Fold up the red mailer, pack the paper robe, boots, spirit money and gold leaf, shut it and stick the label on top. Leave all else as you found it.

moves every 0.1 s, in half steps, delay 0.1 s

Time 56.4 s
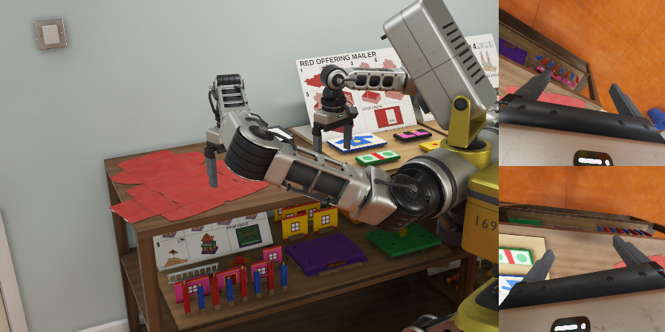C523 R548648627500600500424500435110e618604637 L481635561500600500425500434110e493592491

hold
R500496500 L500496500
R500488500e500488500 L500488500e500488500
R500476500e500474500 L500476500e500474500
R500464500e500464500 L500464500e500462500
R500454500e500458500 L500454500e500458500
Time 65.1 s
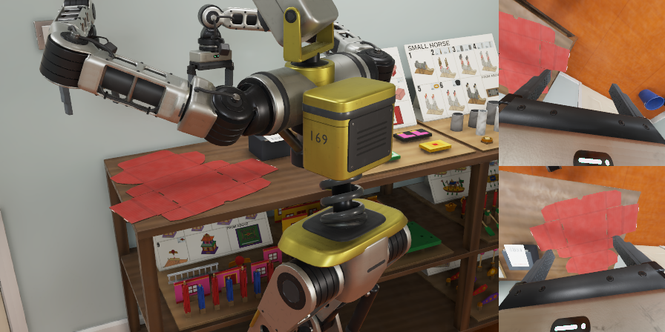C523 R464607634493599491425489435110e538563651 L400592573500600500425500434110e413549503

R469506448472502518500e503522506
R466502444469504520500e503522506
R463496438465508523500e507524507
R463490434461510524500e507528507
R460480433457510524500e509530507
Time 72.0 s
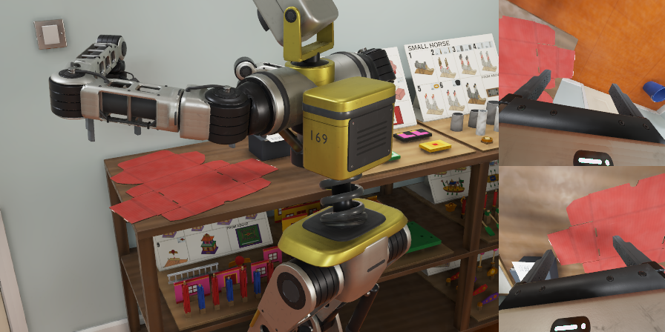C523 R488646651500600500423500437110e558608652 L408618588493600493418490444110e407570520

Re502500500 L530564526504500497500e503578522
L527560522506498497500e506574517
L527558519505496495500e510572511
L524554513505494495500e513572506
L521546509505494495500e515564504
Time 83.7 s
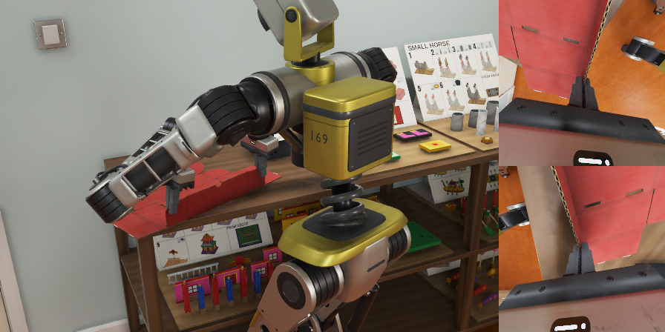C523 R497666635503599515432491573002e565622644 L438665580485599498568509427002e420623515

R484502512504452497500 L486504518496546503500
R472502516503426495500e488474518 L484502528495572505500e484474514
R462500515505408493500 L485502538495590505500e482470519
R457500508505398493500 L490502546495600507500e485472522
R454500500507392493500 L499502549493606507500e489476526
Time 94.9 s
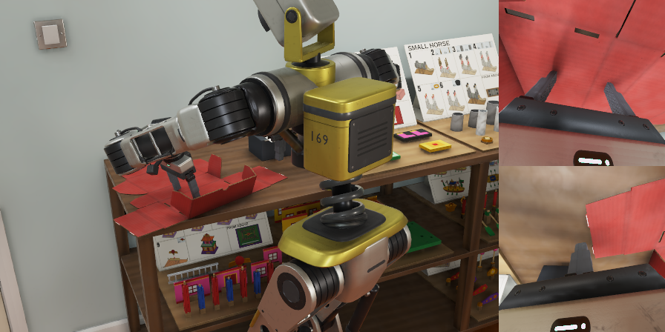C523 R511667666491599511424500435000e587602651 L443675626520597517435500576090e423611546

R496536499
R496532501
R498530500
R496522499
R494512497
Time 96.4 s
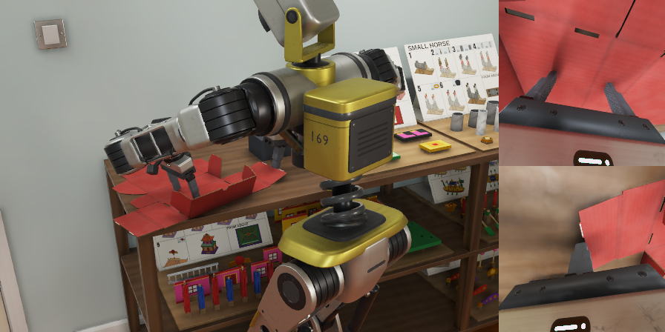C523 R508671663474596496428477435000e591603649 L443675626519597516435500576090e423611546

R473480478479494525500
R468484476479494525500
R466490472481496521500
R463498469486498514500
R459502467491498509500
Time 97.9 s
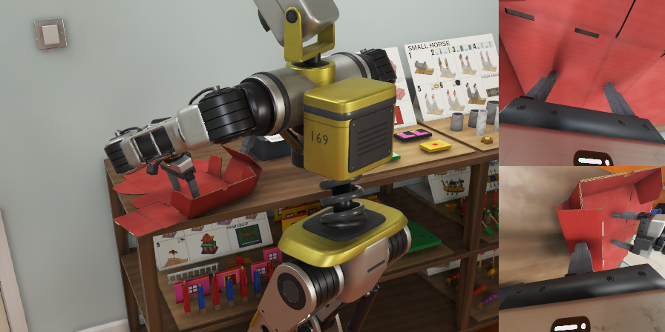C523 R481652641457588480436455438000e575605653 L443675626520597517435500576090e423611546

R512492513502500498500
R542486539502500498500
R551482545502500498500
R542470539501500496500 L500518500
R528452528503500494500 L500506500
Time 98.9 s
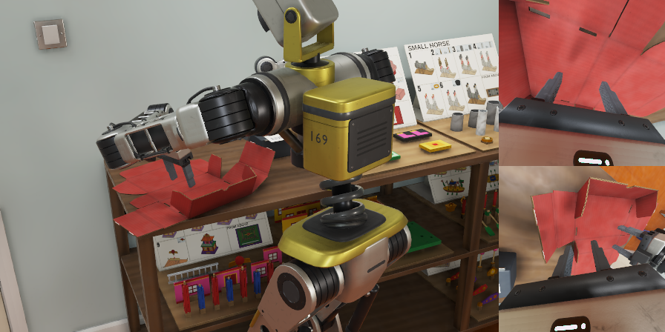C523 R481641645465592482460468414040e572600655 L440662625517597517425501566065e419605544

R425506472527410506500e400494496 L424448462482408500500
R425506472527410506520e404486491 L422468458482408500480
R426508474527410506500 L421492456484408500500
R436530478525422507508 L423510454484408502484
R453564484519444505500 L425520456482412502500
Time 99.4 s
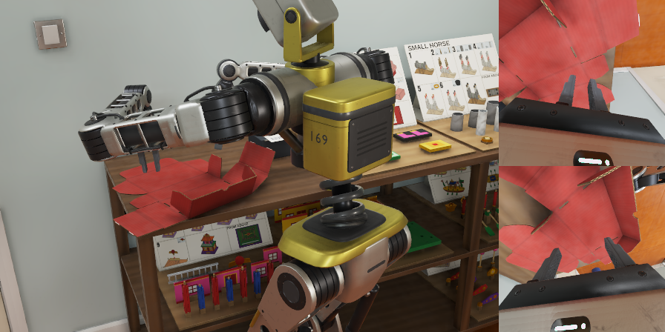C523 R461643638477595481540491409081e545598653 L420651614504599510401505489024e413598537

R475578491510468503500 L438520462486426500494
R490564497504486501500 L458516473490448499500
R498538500 L476510485494470501500
L491504495
R500504500
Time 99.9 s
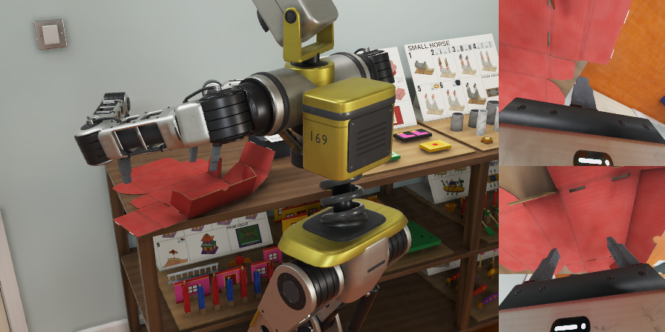C523 R455658636481597483565500424090e537604649 L405655606500600500424500436000e413599534

hold
hold
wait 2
R502498498
hold
hold
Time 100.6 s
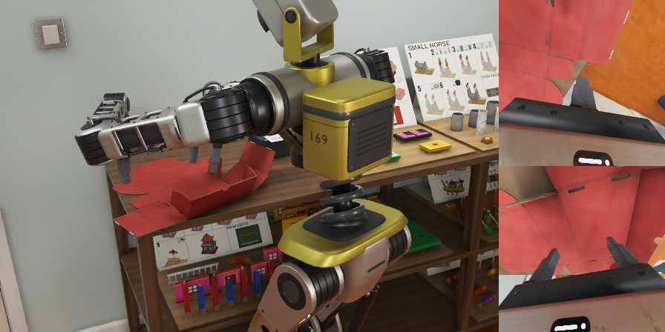C523 R455658636480597483565500424090e538604649 L405655606500600500424500435000e413599534

hold
R500518500 L499522504
R502538500 L495546509e508510511
R502556500 L494566513
R500560500 L494574515
R500554498 L495568511
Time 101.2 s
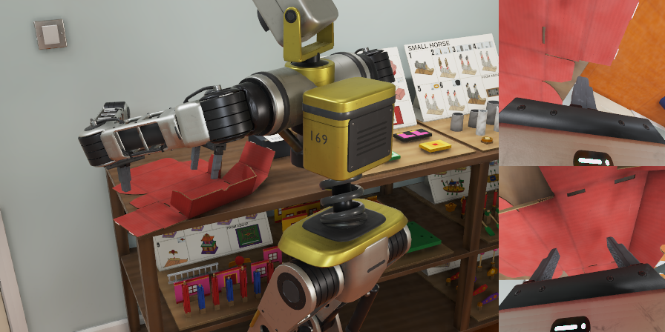C523 R455665636480597483565500424090e538607647 L404663607500600500424500435000e414601536

R500540500 L495550509
R500530500 L497534506
R500524500 L500526502
R500522500 L505514503
R502524500 L507506507
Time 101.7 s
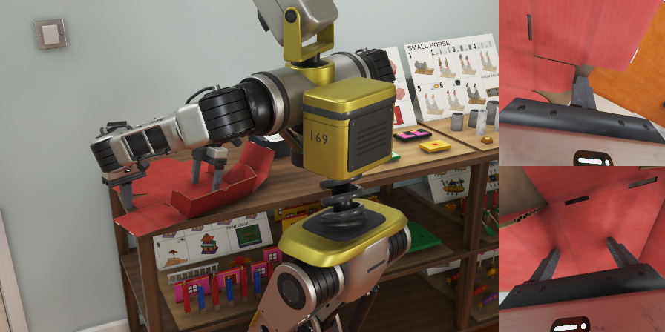C523 R455675635480597483565500424090e537611645 L404676609500600500424500435000e418607540

R502526500 L510504511
L514504514
L512498513503500495500
L510492511509500489500
L512484513516500482500
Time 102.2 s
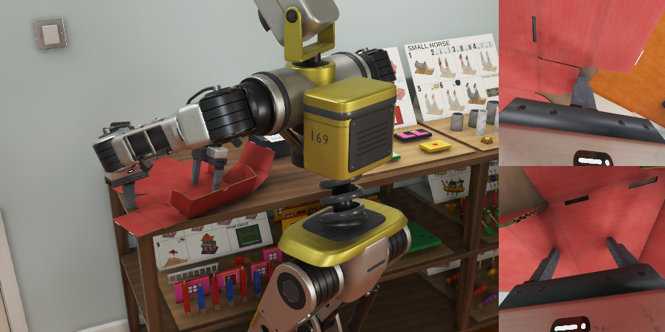C523 R455675635480597483565500424090e537611645 L405676610501600501424501435000e418607540

L512478514519502477500
L514476514521502475500
L519474518523500475500
L521476519523500475500
L523478523521502475500
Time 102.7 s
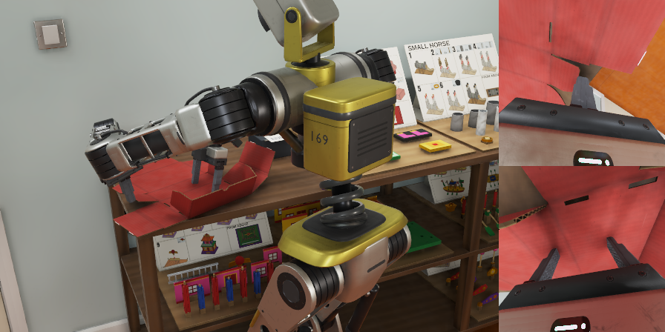C523 R455675635480597483565500424090e537611645 L406671611517597515426523436000e416608535

L526484525515502480500
L528488526510500486500
L532496528
L534504530e504500516
Re500504498 L530500530498500502500
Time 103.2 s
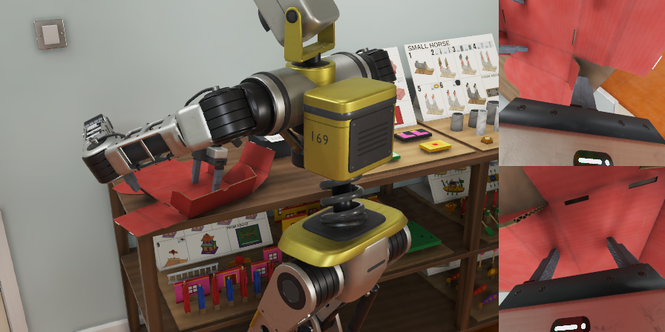C523 R455675636480597483565500424090e537611645 L411665616530592526430540440000e416609533

L526488527497500505500
R500526500 L530496530495500507500
L533510532493500507500
R502524500 L533520532491500509500
L528526528489500512500
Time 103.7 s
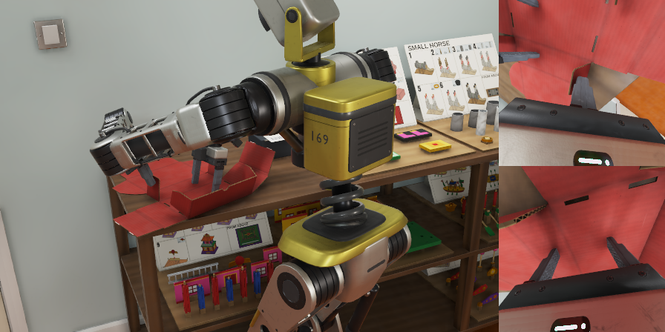C523 R455675636480597483565500424090e537611645 L420665623526594523429534439000e418608540

L526530525488500514500
L521532519488500514500
L512532513489500512500
L505524507493500507500
L501500504496500503500
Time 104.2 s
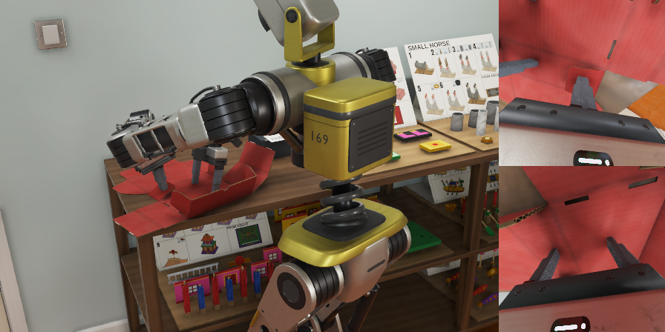C523 R455675636480597483565500424090e537611645 L426672629514598513425519436000e425608551

L498470500
L494442499
L488428489500500500500
L472426459499500504500e458464457
L457434423497500508500
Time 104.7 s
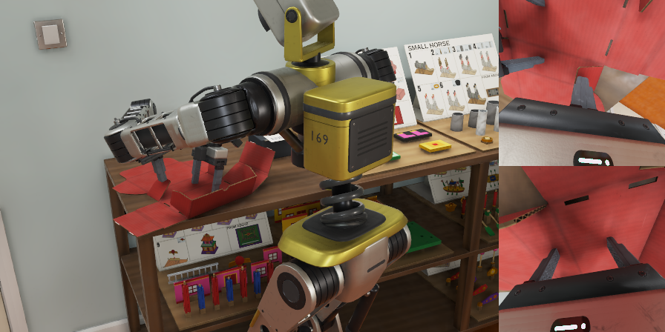C523 R455675636480597483565500424090e537611645 L426662628513599512425517436000e422604550

L445462395496500513500
L441490379498500514500
L444520372498498514500
L450538374500498514500
L459554380500500512500e492498382
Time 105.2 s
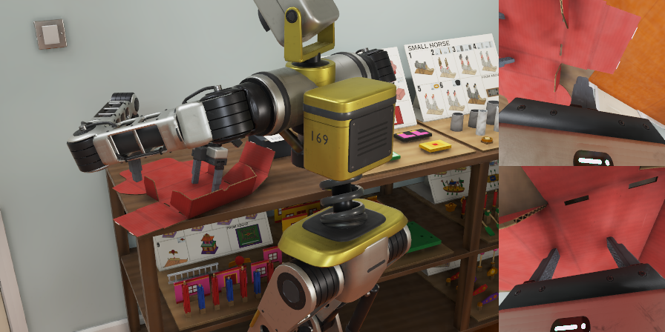C523 R455675636480597483565500424090e537611645 L412654601501599511424507435000e410600523

L467558392499500510500
L477548418499500508500
L485532450499500506500
L491516479
hold
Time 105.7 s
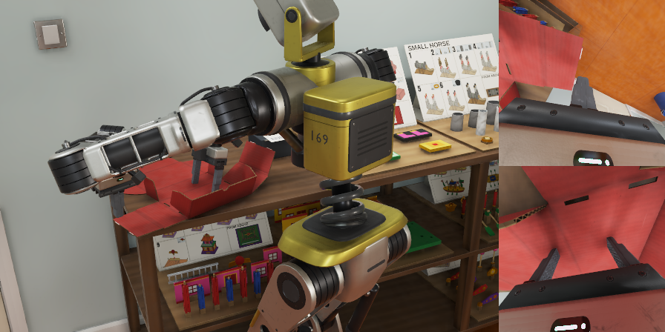C523 R455675636480597483565500424090e537611645 L405666575491599511424500435000e410600498

L498502500
L498502500
L498506502
L499520504
L501534504
L501538504
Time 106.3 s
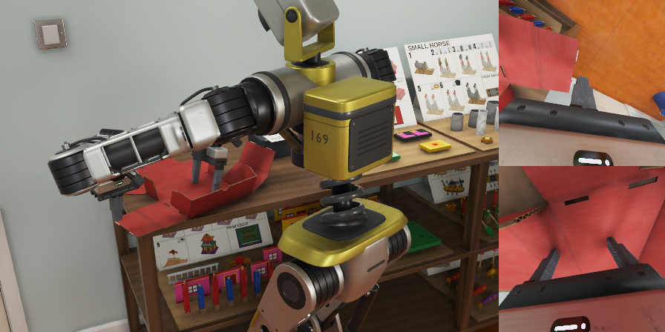C523 R455675636480597483565500424090e537611645 L404668575491599511424500435000e410601499

L501536504
L501530504
L500526502
L503516504
L507508507
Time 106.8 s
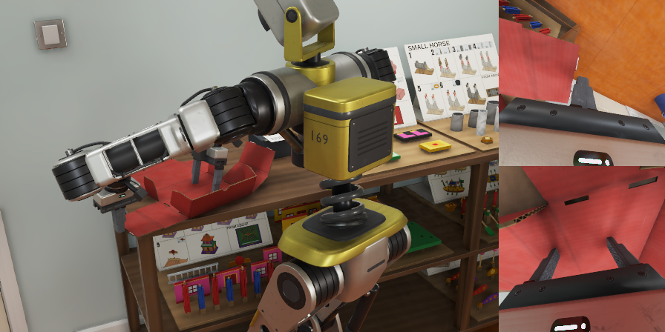C523 R455675636480597483565500424090e537611645 L405676576491599511424500435000e411604500

L510502511
L510500513
L508496511503500495500
L508490511509502491500
L510484511514504484500
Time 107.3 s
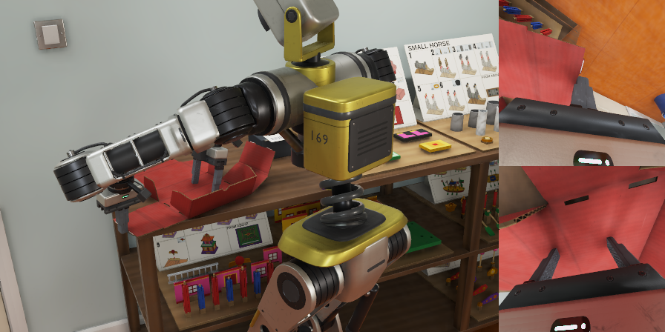C523 R455675636480597483565500424090e537611645 L406676577491599511424500435000e411604501

L510480513519506479500
L512476514521506475500
L517472518522506473500
L519472520523506475500
L521478521523504477500
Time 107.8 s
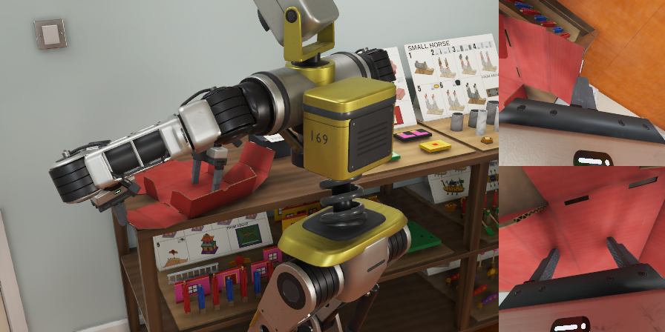C523 R455675636480597483565500424090e537611645 L408670578509596525424523439000e411602495

L523482523521504477500
L526486527519506477500
L526494527514504482500e499502504
L528496526509502489500
L528492528505502495500
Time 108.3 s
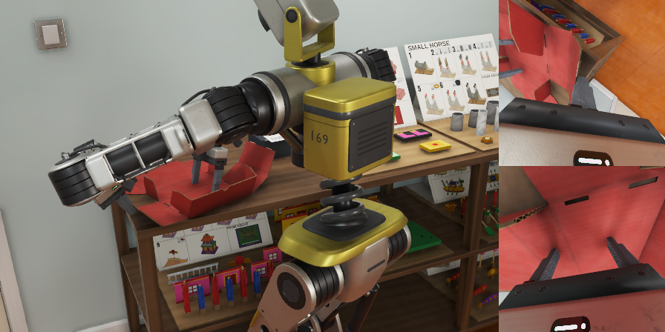C523 R455675636480597483565500424090e537611645 L414665583528587541429547448000e411602493

L530488530
L533476532
L539464537
L537460537
L542460539
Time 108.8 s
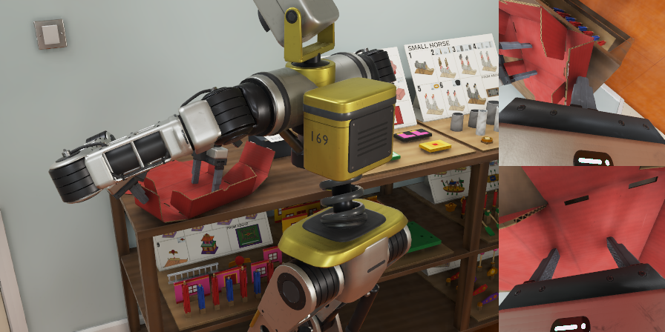C523 R455675636480597483565500424090e537611645 L421660590529586541429549449000e411602496

L546468544498500502500
L551478547495498505500
L551490547493498505500
L542498541495498505500
L508496511497500505500
